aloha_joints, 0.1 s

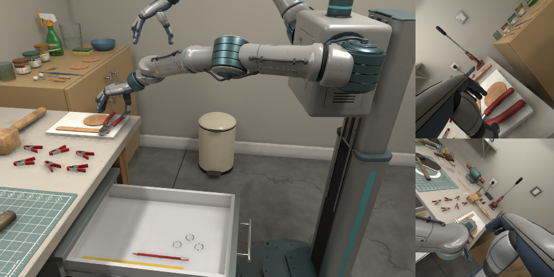R joints 152 42 41 103 -57 -62 60, 576 -166 564, 0 0 -100, 100 10 0, 93, tips 15 -10 122, 21 103 119, 4 105 123, -13 105 119, -28 101 98. L joints 93 -13 57 42 49 51 -119, 727 -129 328, 28 4 -96, -95 13 -27, 61, tips 15 -8 122, 21 -84 123, 4 -85 123, -13 -85 119, -27 -86 105. Torso joints 726. Camera 420 909 798, -2 -87 -49, -100 2 1
[1.619, -0.228, 0.990, 0.735, 0.847, 0.883, -2.083, 0.66, 0.015, -0.008, 0.122, 0.021, -0.084, 0.123, 0.004, -0.085, 0.123, -0.013, -0.085, 0.119, -0.027, -0.086, 0.105, 2.648, 0.730, 0.714, 1.804, -1.001, -1.090, 1.054, 1.00, 0.015, -0.010, 0.122, 0.021, 0.103, 0.119, 0.004, 0.105, 0.123, -0.013, 0.105, 0.119, -0.028, 0.101, 0.098, 0.726]

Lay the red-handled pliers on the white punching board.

[1.768, -0.106, 0.988, 1.001, 0.824, 0.947, -2.010, 0.64, 0.015, -0.010, 0.122, 0.021, -0.085, 0.123, 0.004, -0.085, 0.123, -0.013, -0.085, 0.119, -0.027, -0.086, 0.105, 2.649, 0.729, 0.714, 1.804, -1.001, -1.090, 1.055, 1.00, 0.015, -0.010, 0.122, 0.021, 0.103, 0.119, 0.004, 0.105, 0.123, -0.013, 0.105, 0.119, -0.028, 0.101, 0.098, 0.726]
